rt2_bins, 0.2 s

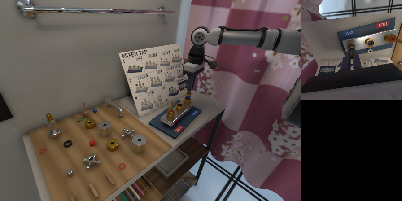R 655 -160 135, -1 0 -100, -30 95 0, 9. Base. Camera 232 351 451, 70 -49 -53, -54 -84 5

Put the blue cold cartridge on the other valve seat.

0 128 127 126 129 128 128 255 128 128 128
